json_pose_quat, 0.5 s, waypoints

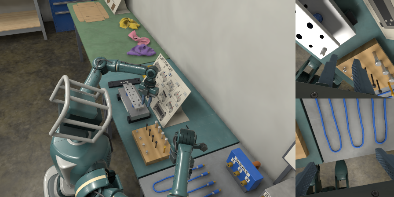R 384 -251 247, 0 0 -100, 0 -100 0, 110. L 446 242 153, -20 -15 -97, 60 -80 0, 29. Base. Camera 15 -673 1140, 32 66 -68, 92 -39 5
{"right": {"position": [0.384, -0.251, 0.247], "rotation": [0.002, -1.000, -0.001, -0.001], "gripper": 0.110}, "left": {"position": [0.446, 0.242, 0.153], "rotation": [0.041, 0.941, 0.313, -0.121], "gripper": 0.029}, "base": [0.000, 0.000, 0.000]}

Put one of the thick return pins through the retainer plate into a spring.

{"left": {"position": [0.467, 0.162, 0.133], "rotation": [0.004, 0.998, 0.063, -0.025]}}
